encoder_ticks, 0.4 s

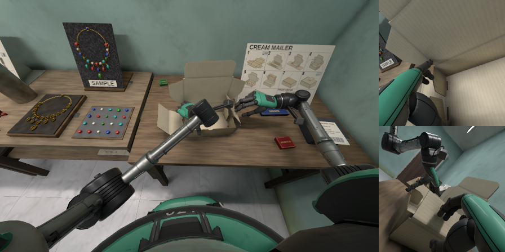R joints 23 41 -2 69 118 -91 -95, 475 -293 97, 17 64 -75, 8 75 66, 44, tips 15 17 124, 23 76 125, 6 76 125, -10 40 66, -22 39 60. L joints 35 -2 -56 97 -17 -101 69, 465 -64 70, 7 1 -100, -95 -31 -7, 96, tips 19 21 119, 27 -145 96, 5 -119 118, -12 -114 117, -28 -112 97. Torso joints 262. Base. Head -7 49. Camera 119 -9 525, 57 -8 -82, -12 -99 1
2306,2515,2026,2838,3393,1015,970,44,15,17,124,23,76,125,6,76,125,-10,40,66,-22,39,60,2442,2028,1413,3147,1859,900,2829,96,19,21,119,27,-145,96,5,-119,118,-12,-114,117,-28,-112,97,262,0,0,2048,1972,2602

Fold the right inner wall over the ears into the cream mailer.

2313,2480,1997,2853,3375,1022,973,45,15,17,124,24,77,126,6,77,125,-10,40,67,-21,39,60,2438,2024,1425,3129,1879,905,2826,96,22,18,121,27,-147,92,4,-104,123,-12,-114,118,-28,-111,97,262,0,0,2048,1971,2601
